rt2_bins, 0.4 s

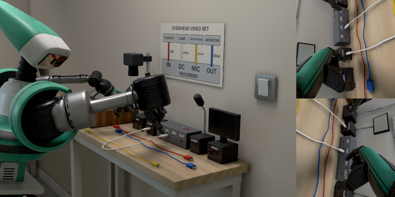R 590 -2 949, 46 -29 -84, 52 85 -1, 43, tips 15 7 125, 15 86 126, 6 43 74, -10 40 66, -22 39 60. L 588 271 944, 43 31 -85, -56 83 2, 43, tips 16 -8 125, 15 -88 126, 6 -43 74, -10 -40 66, -21 -39 60. Base. Camera -298 -1301 1351, 53 83 -18, 84 -54 0

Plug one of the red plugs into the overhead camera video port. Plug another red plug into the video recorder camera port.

0 131 106 125 118 121 77 195 128 135 128 128 121 128 128 128 128 128 128 128 128 128 128 132 146 125 139 120 174 198 128 120 128 128 138 128 128 128 128 128 128 128 128 128 128 128 128 128
